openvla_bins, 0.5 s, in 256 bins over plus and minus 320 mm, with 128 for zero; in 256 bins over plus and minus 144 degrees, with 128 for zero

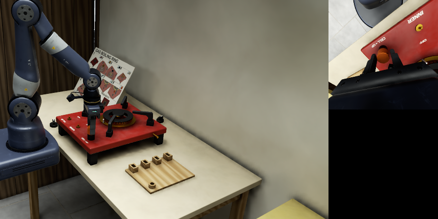R -305 82 1550, -10 91 41, -36 -41 84, 41. Base. Camera 870, 9 -91 -41

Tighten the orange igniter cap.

128 128 128 130 112 121 97 128 128 128
